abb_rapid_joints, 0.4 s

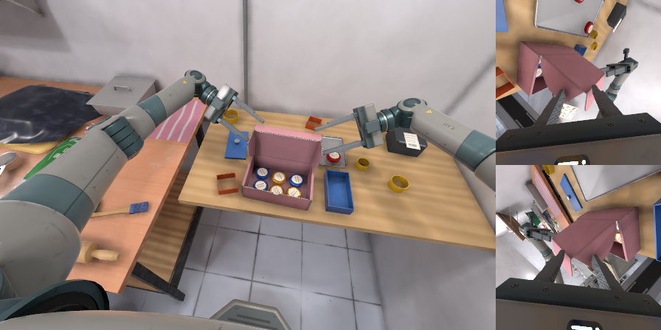R joints 68 38 -79 63 -34 77 37, 662 -136 214, -24 90 -36, -59 -43 -68, 69. L joints 64 25 -60 49 -51 92 39, 677 90 214, -36 -86 -36, 53 -51 68, 68. Torso joints 850. Base. Head 10 51. Camera 132 13 709, 62 11 -78, 17 -98 0
T_ROB_R: MoveAbsJ [68.2,37.7,-78.7,62.7,-34.2,77.5,36.6], vmax, fine, tool0;
T_ROB_R: g_MoveTo 68.5;
T_ROB_L: MoveAbsJ [63.8,24.7,-60.2,49.1,-50.9,92.4,38.9], vmax, fine, tool0;
T_ROB_L: g_MoveTo 67.8;
Set_torso [850.2];
Set_base [0.0,0.0,0.0];
Set_head [10.0,51.1];

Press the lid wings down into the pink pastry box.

T_ROB_R: MoveAbsJ [68.5,36.4,-78.9,62.2,-34.3,77.0,37.5], vmax, fine, tool0;
T_ROB_L: MoveAbsJ [64.1,23.6,-60.4,48.5,-50.9,92.0,39.5], vmax, fine, tool0;
T_ROB_L: g_MoveTo 67.7;
Set_base [0.1,0.0,0.0];
